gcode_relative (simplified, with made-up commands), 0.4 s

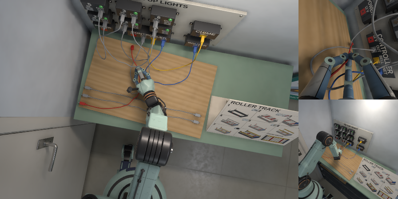R 575 98 927, 78 49 -38, 62 -63 47, 0, tips 0 -7 148, 6 4 149, -5 3 147. Base. Camera 347 27 2015, 8 -1 -100, 17 -98 2

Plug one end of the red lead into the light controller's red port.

G91 G1 X0.0 Y0.0 Z0.0 A0.0 B0.0 C0.0 S23.9
